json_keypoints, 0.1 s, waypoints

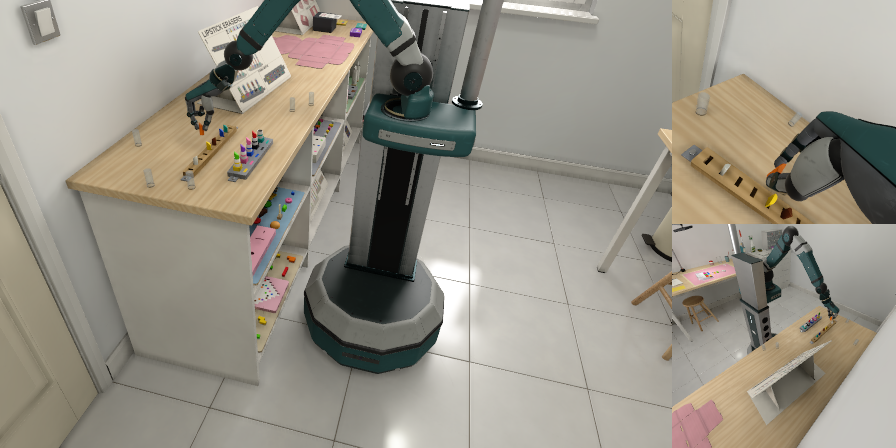R 199 -569 912, 15 0 -99, 0 -100 0, 2, tips 15 34 124, 16 58 125, 7 44 68. Base. Camera 1296 57 1526, -77 -14 -62, -23 97 6
{"arm": {"points": [181.1, -569.6, 1030.6, 198.6, -558.1, 911.9, 198.6, -580.3, 911.8], "thumb": [15.1, 33.7, 124.3], "index": [16.2, 57.5, 125.4], "middle": [6.7, 44.2, 68.3]}, "base": [0.0, 0.0, 0.000]}

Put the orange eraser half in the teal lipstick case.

{"arm": {"points": [179.0, -569.3, 1030.4, 196.8, -559.0, 911.7, 196.8, -579.0, 911.7], "thumb": [15.3, 37.0, 123.5], "index": [16.1, 53.4, 123.9], "middle": [6.7, 44.1, 68.8]}, "base": [-74.1, 0.0, 0.000]}
